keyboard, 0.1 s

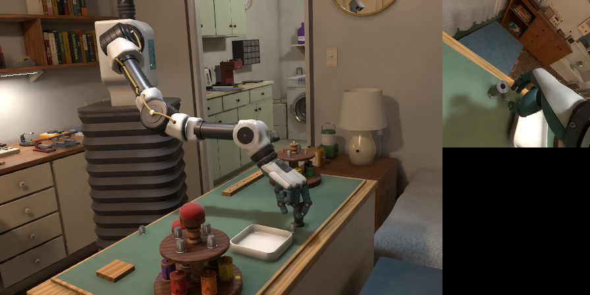R 152 412 960, 0 100 0, 83 0 -56, 26, tips 15 26 124, 24 67 126, 6 68 125, -10 40 66, -21 39 60. Base. Camera 479, -2 24 97, 100 7 0

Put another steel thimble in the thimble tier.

> f7 x1
